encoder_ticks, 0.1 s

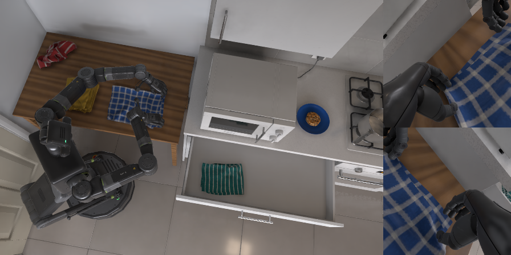R joints 96 12 -94 90 52 -93 102, 563 -4 806, -2 1 -100, 92 -39 -2, 36, tips 15 21 124, 21 72 125, 4 72 125, -13 73 122, -27 75 109. L joints 88 30 -76 59 94 -58 -29, 678 152 807, 0 0 -100, -61 79 0, 34, tips 15 -22 124, 21 -71 126, 4 -72 125, -12 -72 121, -27 -73 110. Torso joints 180. Base. Camera 352 -601 2441, 22 26 -94, 84 -54 5
3146,2180,976,3070,2637,991,3211,36,15,21,124,21,72,125,4,72,125,-13,73,122,-27,75,109,3052,2387,1186,2723,3118,1383,1720,34,15,-22,124,21,-71,126,4,-72,125,-12,-72,121,-27,-73,110,180,0,0,2048

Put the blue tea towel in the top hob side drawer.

3139,2180,973,3070,2630,995,3214,36,15,21,124,21,72,125,4,73,125,-13,73,122,-27,75,109,3045,2386,1186,2721,3116,1388,1718,34,15,-22,124,21,-71,126,4,-72,125,-12,-72,121,-27,-73,110,180,0,0,2048
